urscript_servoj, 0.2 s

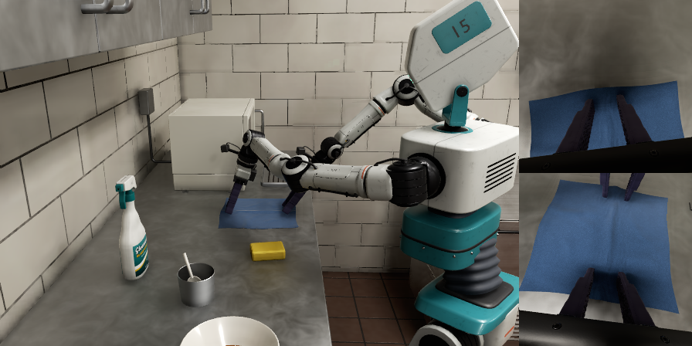R joints 121 -10 -144 82 -52 14 22, 566 118 18, 39 42 -82, 73 -68 0, 39. L joints 80 10 -60 34 -138 89 65, 703 261 17, 24 25 -94, 73 -68 0, 39. Torso joints 348. Camera -491 1180 650, 71 -63 -32, -67 -75 -1
servoj([2.1177, -0.1830, -2.5065, 1.4302, -0.9115, 0.2448, 0.3885]) # right
rq_move(178) # right
servoj([1.3990, 0.1805, -1.0393, 0.6014, -2.4022, 1.5559, 1.1388]) # left
rq_move(178) # left
set_torso([0.348])

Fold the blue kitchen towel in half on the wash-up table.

servoj([2.1279, -0.1723, -2.4834, 1.4340, -0.9270, 0.2718, 0.3994]) # right
rq_move(177) # right
servoj([1.4050, 0.1937, -1.0375, 0.6281, -2.3978, 1.5778, 1.1424]) # left
rq_move(177) # left
set_torso([0.347])
